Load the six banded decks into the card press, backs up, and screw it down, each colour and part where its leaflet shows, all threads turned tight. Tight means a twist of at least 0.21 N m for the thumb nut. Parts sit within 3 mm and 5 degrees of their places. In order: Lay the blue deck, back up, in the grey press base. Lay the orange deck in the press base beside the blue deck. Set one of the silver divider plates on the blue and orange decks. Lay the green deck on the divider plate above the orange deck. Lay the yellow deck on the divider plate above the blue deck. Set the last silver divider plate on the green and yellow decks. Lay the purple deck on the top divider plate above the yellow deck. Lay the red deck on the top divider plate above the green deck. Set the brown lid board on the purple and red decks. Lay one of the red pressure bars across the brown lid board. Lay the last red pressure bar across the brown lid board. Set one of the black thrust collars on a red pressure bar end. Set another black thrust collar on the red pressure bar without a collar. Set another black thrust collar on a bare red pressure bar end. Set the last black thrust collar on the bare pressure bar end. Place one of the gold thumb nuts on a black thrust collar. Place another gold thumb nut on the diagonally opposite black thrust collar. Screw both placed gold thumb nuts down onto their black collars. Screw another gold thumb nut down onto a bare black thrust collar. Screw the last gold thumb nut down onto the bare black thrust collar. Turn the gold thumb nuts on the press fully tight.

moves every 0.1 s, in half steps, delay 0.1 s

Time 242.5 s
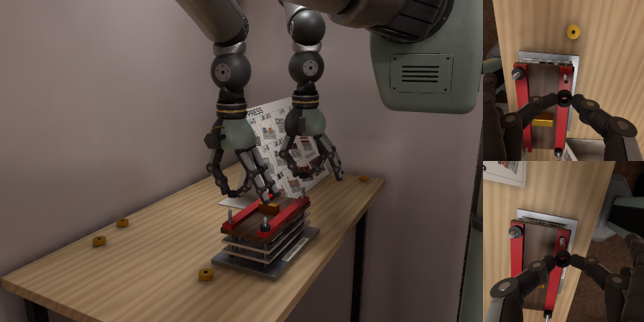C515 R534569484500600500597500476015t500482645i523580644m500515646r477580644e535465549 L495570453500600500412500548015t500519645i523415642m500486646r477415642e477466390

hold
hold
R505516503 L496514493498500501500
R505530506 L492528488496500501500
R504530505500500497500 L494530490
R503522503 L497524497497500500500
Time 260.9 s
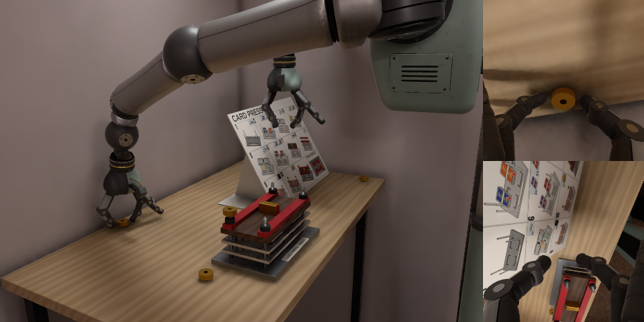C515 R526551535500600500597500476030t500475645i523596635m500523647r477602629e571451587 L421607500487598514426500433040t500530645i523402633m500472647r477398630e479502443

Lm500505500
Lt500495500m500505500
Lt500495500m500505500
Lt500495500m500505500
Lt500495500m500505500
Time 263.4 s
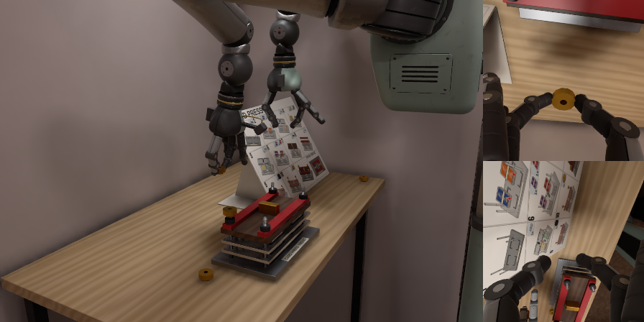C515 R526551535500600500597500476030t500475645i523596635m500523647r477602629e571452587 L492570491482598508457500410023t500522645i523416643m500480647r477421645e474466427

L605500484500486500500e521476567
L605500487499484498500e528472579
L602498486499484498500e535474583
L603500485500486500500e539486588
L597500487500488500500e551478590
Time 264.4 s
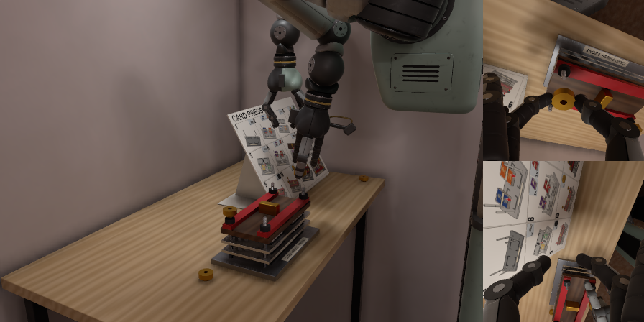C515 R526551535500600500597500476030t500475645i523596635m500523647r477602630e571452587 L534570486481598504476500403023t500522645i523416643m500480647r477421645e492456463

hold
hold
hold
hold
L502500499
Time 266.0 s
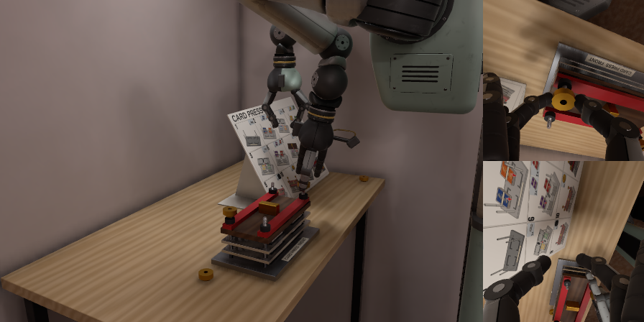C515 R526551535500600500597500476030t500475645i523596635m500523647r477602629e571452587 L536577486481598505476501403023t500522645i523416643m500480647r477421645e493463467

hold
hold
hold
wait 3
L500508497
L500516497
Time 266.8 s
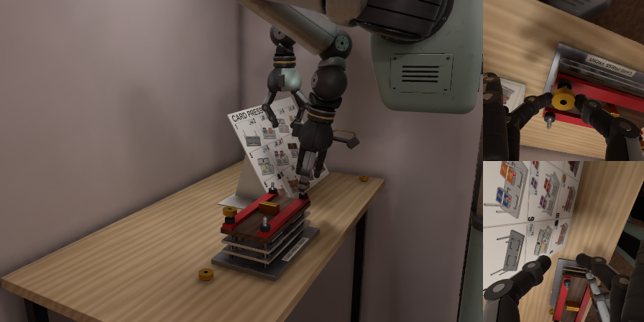C515 R526551535500600500597500476030t500475645i523596635m500523647r477602629e571452587 L536577486481598505476501403023t500522645i523416643m500480647r477421645e493464467

hold
hold
L502500496
hold
Rt500498500m500502500 Lt500495498i500496498m500508497r500501500
Rt500495500m500505500 Lt500498499i500499499m500503499
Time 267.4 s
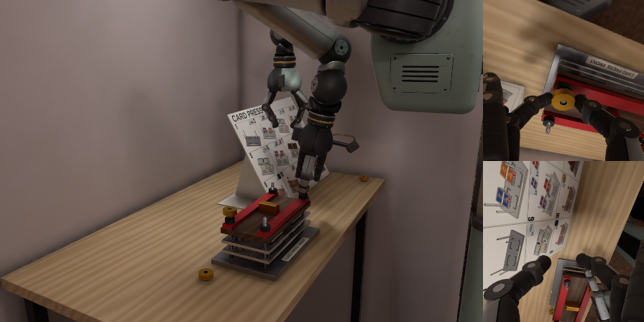C515 R526551535500600500597500476031t500475645i523596635m500524647r477602630e571452587 L536580486481598505476501403023t500521645i523416643m500480647r477422645e493465468

R500496497t500494500m500505500 L502502499t500501500i500501500m500499500r500499500
Rm500504500 Li500501501r500499500
L502498499t500501500i500503502m500499500
Rt500499500 L500496497t500501500m500499500
L500492497t500503500i500497499m500497500r500496498
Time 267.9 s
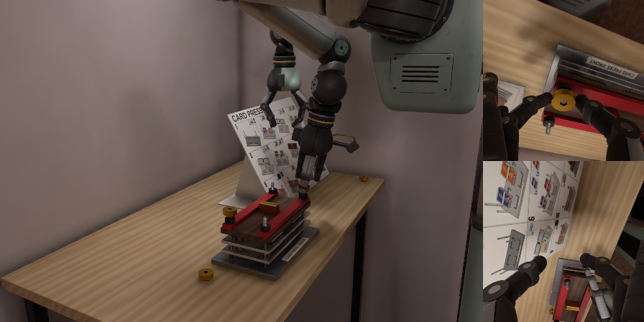C515 R526550535500600500597500476041t500469645i523596635m500529647r477602629e571452587 L536579486481598505476501403028t500523645i523417644m500478647r477421645e492465468

L494474500500506500500t500507500i500490494m500494500r500490494
L486458499500514500500t500507500i500491494m500493500r500487492
L472462498500534503500i500489492r500487491
R502498496 L461472497498554504500r500487491e476466444
L455480491495562504500i500492494r500490493
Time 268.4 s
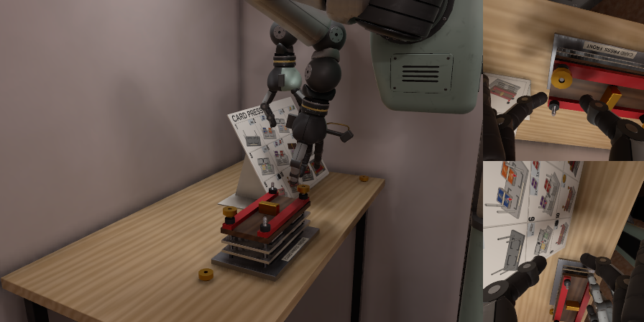C515 R526550535500600500597500476041t500469645i523596635m500529647r477602630e571452587 L530572486481598510453500412041t500530645i523405636m500471647r477406636e488457458

R502500493500496500500 L456484485495564504500i500493494r500493495
R505508475500478500500 L456490477495564504500i500494495r500496497
R508516451500456500500 L457492471495566504500r500498498
R510518436500442500500e453498467 L461492467494566502500i500497497e471496401
R511520427500436500500 L460492463493566504500r500499499
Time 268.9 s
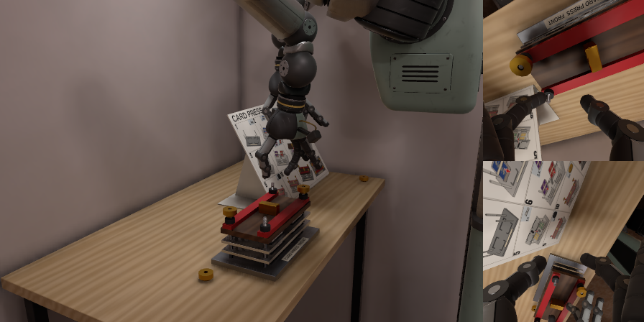C515 R528554525500600500599500511041t500469645i523596635m500529647r477602629e565452582 L516568479487598516408494462042t500531645i523398630m500471647r477400631e479455434

R511520430500434500500 L463494463493564504500i500499499r500497497
R512520429500434500500 L466496463491564502500i500497498
R512520429500434500500 L467494462491566502500r500497497
R511520430500434500500e450504445 L467494462491566502500i500498498
R511520430498434501500e453504443 L469496461491564502500e502520419
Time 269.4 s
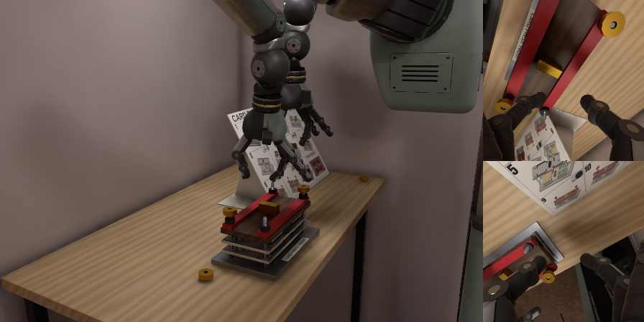C515 R530560507500600500577500563041t500469645i523596635m500529647r477602630e550453568 L507567470494599515402491517042t500531645i523397629m500471647r477399631e476456408

R512520431497434500500e456508443 L470496459490564503500e502522429
R512520431499434498500 L470496459489564502500e506516445
R512520434500436500500 L472498461489564502500e505520451
R511518443498444501500 L472498461489564502500e506518458
R511514454498456501500 L473498460487564500500
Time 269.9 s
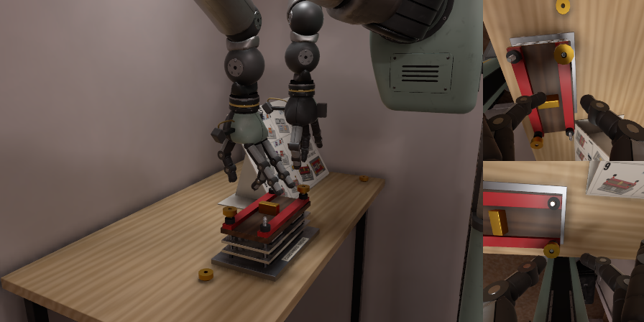C515 R533565488500600500527500596041t500469645i523596635m500529647r477602629e539455551 L498567458499600508430494571042t500531645i523397629m500471647r477400631e478461391

R508506475500474500500 L476496463487560500500
L480496470489552502500
L488496484493530504500
R503500503 L497498497497510503500
L503498500
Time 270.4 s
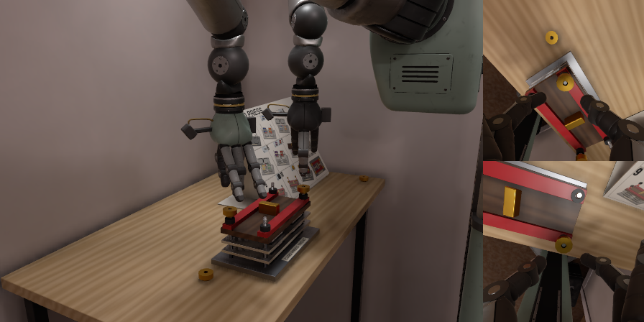C515 R534566485500600500516500599041t500469645i523596635m500529647r477602630e537455547 L493567451500600500460500592042t500531645i523397629m500471647r477400631e479461388

L503498500500500500500
hold
R503502500 L503502500
R504518502 L501518502
R504536502 L500536506
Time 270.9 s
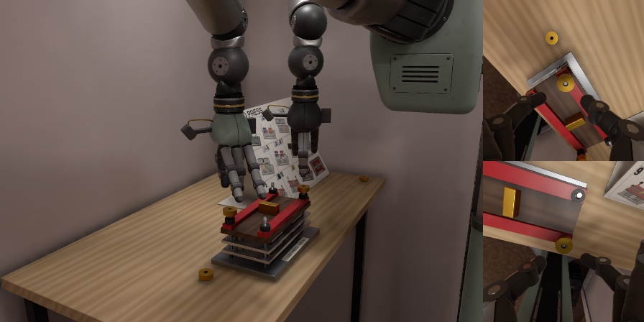C515 R534569485500600500516500599041t500469645i523596635m500529647r477602630e537457547 L493570451500600500460500592042t500531645i523397629m500471647r477400631e478462388

R504546502 L498546504
R503548500 L500546503e488544505
R503536500 L501534502e492540499
R504522499 L503522500500500500500e495524504
R506510500 L504510502e498508507
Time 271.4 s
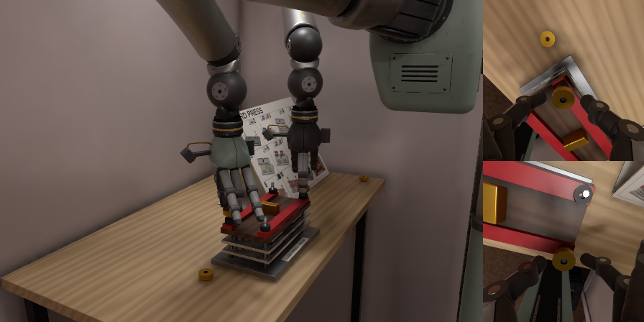C515 R534579485500600500516500599041t500469645i523596635m500529647r477602630e534465545 L493579452500600500460500592042t500531645i523397629m500471647r477400631e476470390

R504502502
hold
hold
hold
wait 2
L503496503
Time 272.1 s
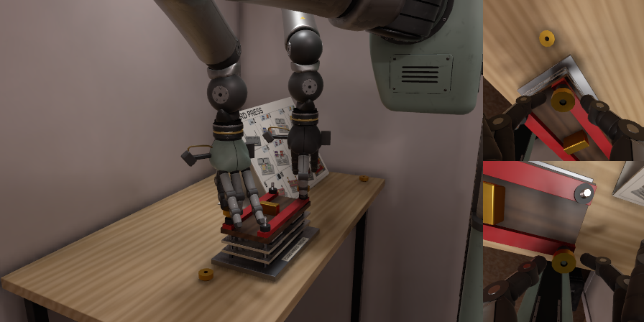C515 R534579485500600500516500599041t500469645i523596635m500529647r477602630e534465545 L493580452500600500460500592042t500531645i523397629m500471647r477400631e476471391

hold
hold
hold
R506500519 L511498485
R506500534 L519498470
R489498530 L531498481
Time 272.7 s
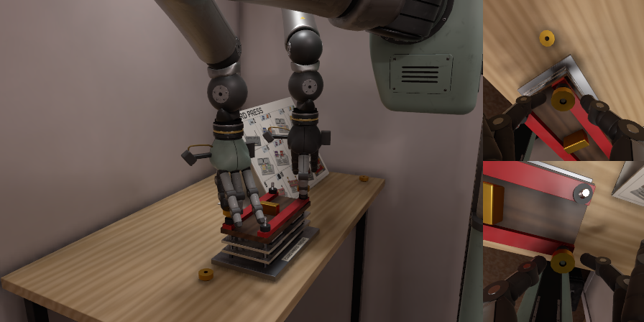C515 R534579488500600500516500599045t500466645i523596635m500529647r477602630e535465549 L494579449500600500460500592044t500533645i523397629m500471647r477400631e477471388

R474500528500500500500 L543500492
R484500543t500507499 L541502478t500494499
R506500553t500508499 L529500460t500493499
R530500535t500509499 L503500458t500492499
R545498506 L474500470t500492499
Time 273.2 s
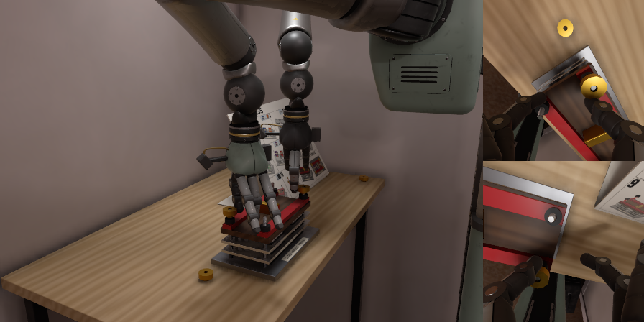C515 R532580498500600500517500599041t500470645i523596635m500529647r477602630e539464557 L501580443500600500461500592043t500532645i523397629m500471647r477400631e478473382

R549500484t500503499e494500490 L454498484t500494499e514516461
R542502469e485502473 L448500500t500499500
R520502456t500496501 L456502525t500504501
R498502452t500494501 L471500546t500507501
R475500471t500492502 L504500544t500510502
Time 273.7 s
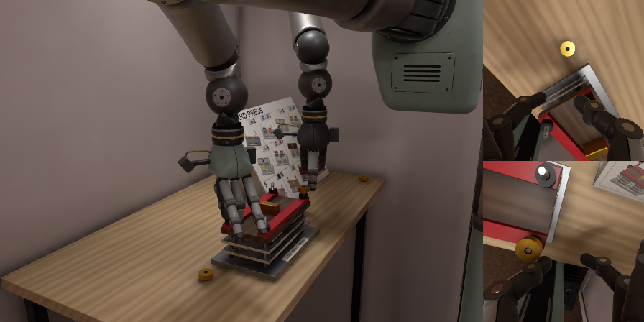C515 R540580489500600500516500599035t500476644i523596635m500529647r477602630e535465550 L490580444500600500460500592031t500520642i523397629m500471647r477400631e479474381

R463500500t500491502 L537500531t500513503
R456498517t500494501 L559498520t500512502
R463500527 L563500506
R483500541t500504499 L548500480t500498500
R505500549t500507499 L529500457t500496500
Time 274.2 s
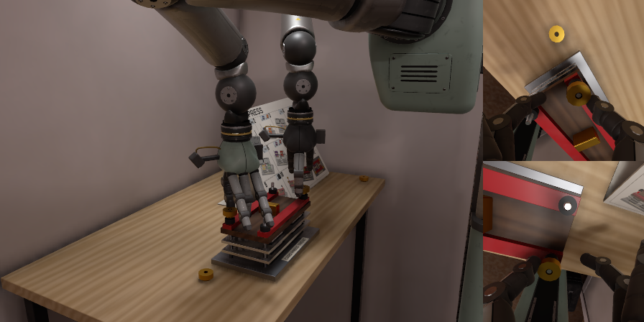C515 R530580493500600499516501599050t500461646i523596635m500529647r477602630e537464553 L501580447500600500460500592048t500537645i523397629m500471647r477400631e477475386

R529500533t500509499 L499500459t500495500
R548500509t500511499 L472500474t500493499
R559500486t500508499 L451498486t500494499
R548500467t500501500 L444500503
R521502453t500497501e479504460 L453502528
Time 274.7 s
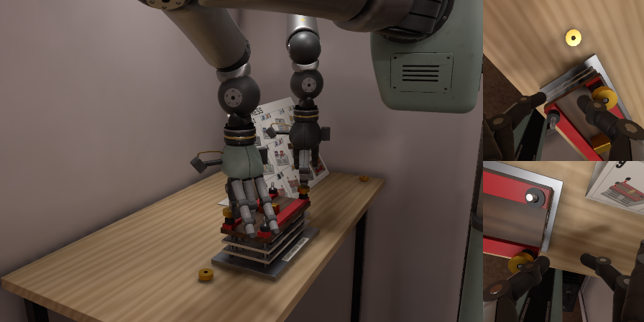C515 R540580495500600500517500599036t500475644i523596635m500529647r477602630e538465555 L495580440500600500461500592035t500523643i523397629m500471647r477400631e481476376

R497502450t500496501e478502450 L470500547t500508502e479488550
R478500474t500495501 L504500547t500511503
R464498502t500495501 L536500532t500513503
R458498518t500496501 L558498521t500511502
R461500528t500501500 L561500506
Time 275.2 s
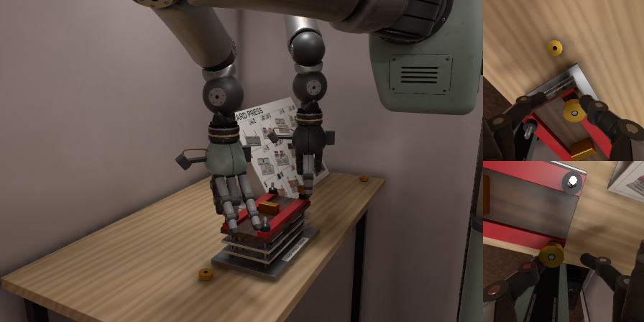C515 R533580489501600499516501599047t500464646i523596635m500529647r477602630e535465550 L495580448500600500460500592049t500537646i523397629m500471647r477400631e476474386

R481500543t500505499 L546500479t500498500
R505500551t500507499 L527500458t500496500
R530500535t500509499 L499500462t500494499
R548500509t500509499 L474500473t500492499
R552498487 L450498485t500493499
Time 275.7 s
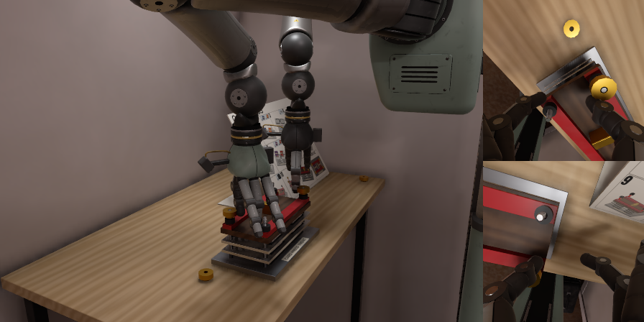C515 R533580498500600500517500599041t500469645i523596635m500529647r477602630e539464557 L502580442501600500462500592045t500534645i523397629m500471647r477400631e480476379

R542500469 L440498501t500498500e505492490
R519502455 L450500527t500504501e490490525
R496502453t500496500 L471502549t500507501e479492552
R476500476t500495501 L504500547t500510502
R464498502t500494501 L536498532t500512502
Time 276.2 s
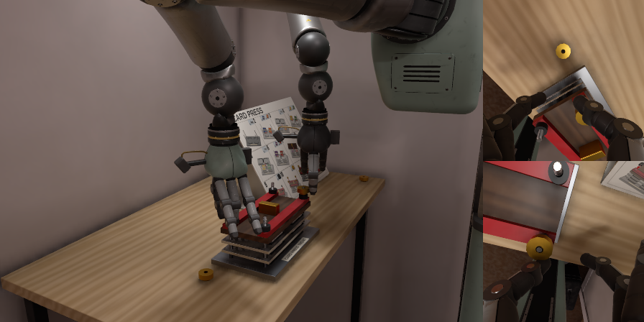C515 R539581488501600500516500599037t500474644i523596635m500529647r477602630e535466549 L490581445500600500460500592034t500523643i523397629m500471647r477399631e478474383

R458496518t500496500 L558498521t500511502
R461498528 L561500506
R481500543t500505499 L547500481t500498500
R505500551t500507499e521488540 L527500458t500495500
R528500536t500510499 L497500460t500494499
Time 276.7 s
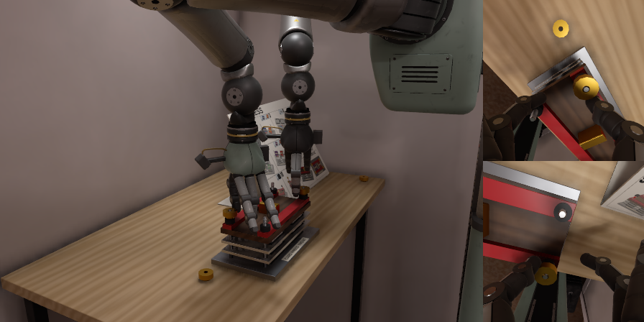C515 R530580494500600499516501599049t500462645i523596635m500529647r477602630e538464555 L501580446500600500460500592049t500538646i523397629m500471647r477399631e478476384

R549500511t500510499 L474500473t500493499
R556500486 L451498486t500493499
R545500469 L442498503
R522502455t500496501 L450500527t500504501
R498502452t500495501 L471502549t500507502e479490552
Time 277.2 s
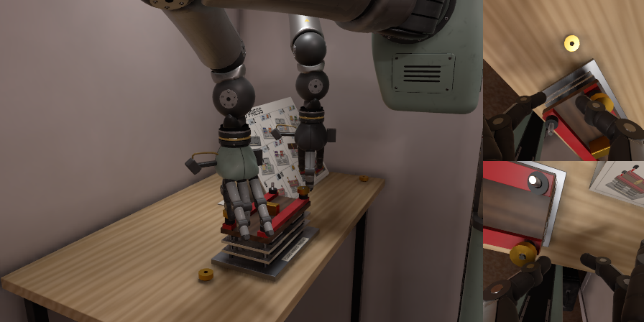C515 R540580494500600500516500599036t500475644i523596635m500529647r477602630e536465552 L493580440500600500461500592034t500523643i523397629m500471647r477399631e480476378

R476500476t500495501 L504500547t500511503
R466498500t500495501 L531498536t500513503
R475498495t500497501 L532498534t500511502
R490498479 L513498534
R497498479t500502500 L498498523t500500499
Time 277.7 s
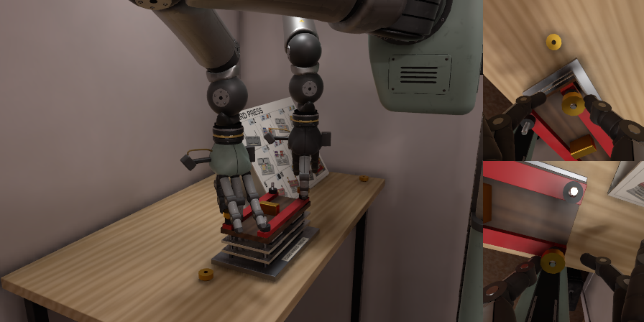C515 R534581487500600500516500599044t500467645i523596635m500529647r477602630e534466547 L494581450500600500460500592046t500535646i523397629m500471647r477399631e476474389

Rt500502500 Lt500497499
Lt500496499
L503498503
hold
L503498503t500498500
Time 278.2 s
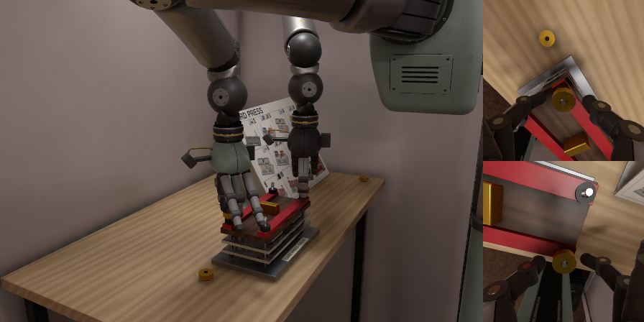C515 R534581485500600500516500599042t500469645i523596635m500529647r477602630e533466545 L493581452500600500460500592043t500532645i523397629m500471647r477399631e475474390

hold
R503498500
hold
R503498503
hold
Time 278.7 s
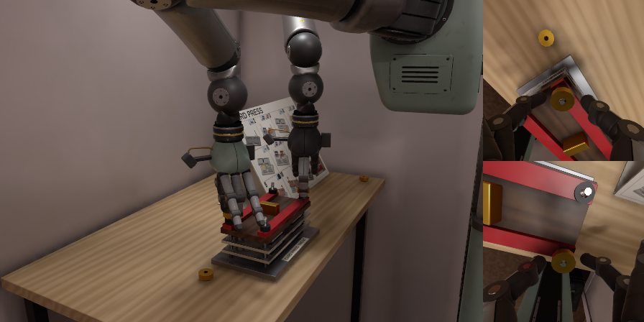C515 R534581485500600500516500599042t500469645i523596635m500529647r477602630e534466546 L493581452500600500460500592042t500531645i523397629m500471647r477399631e476475390

hold
Rt500504500i500507494m500496500 Lt500497500m500504500r500498498
Rt500506500m500495500 L502498499t500495500m500506500
Rm500495500
Rt500506500m500495500 Lt500495500m500506500r500498498
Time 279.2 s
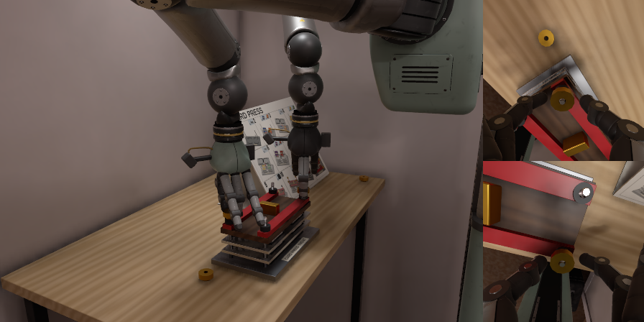C515 R534581485500600500516500599035t500472645i523599632m500526647r477602630e534466546 L493581452500600500460500592036t500528645i523397629m500475647r477399631e476475389

Rt500506500m500495500 Lt500495500m500506500
Rt500506500m500495500 Lt500495500m500506500
Rt500506500m500495500 Lt500495500m500501499
Rt500501499m500495500 Lt500499500m500503499
R504500502500508500500t500512496i500500499m500484494r500499501 L504498502500508500500t500490497i500503503m500519493r500499499
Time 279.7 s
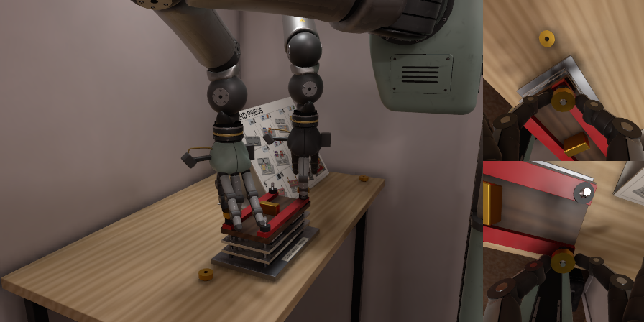C515 R534581485500600500516500599025t500478646i523601631m500520647r477602630e534466546 L493581452500600500460500592027t500523645i523397629m500478647r477400632e476475389

R504500502500520500500t500522490i500498502m500469484r500496503 L504498502500520500500t500480492i500506505m500535484r500502501
R503498500500528500500t500531485i500495504m500459475r500493506 L503498500500528500500t500472486i500506505m500544474r500505504
R503498500501532502500i500494505m500461476r500493505 L501498502500532500500i500506505m500542475r500506505
R503498500501532502500t500530485i500493505m500460476r500494505 L503498503500532500500t500472486i500506505m500542475r500505503
R503498503500532500500i500494505r500494505 L503496503500532500500i500506505r500503502
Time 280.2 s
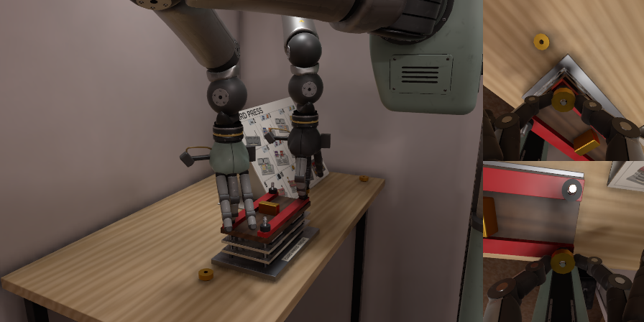C515 R534581485500600500538500593021t500479645i523595636m500518646r477595635e533468546 L493581452501600500482500598022t500521644i523403634m500481646r477407637e476475390

R503498503498534501500r500493504 L503496503501534502500t500475489i500507505m500539478r500503502e500492500
R503498503500536500500i500496503r500495504 L503496503501536502500t500481493i500506504m500532485r500507504
R503498503500538500500i500498501r500495503 L503496503500538500500t500487495i500505503m500524490
R503498503500538500500r500494503e501502504 L503496503500538500500t500484494i500504502m500528488r500505503
R503498503501538502500r500496502 L503498503500538500500t500480492i500504502m500532484r500504502
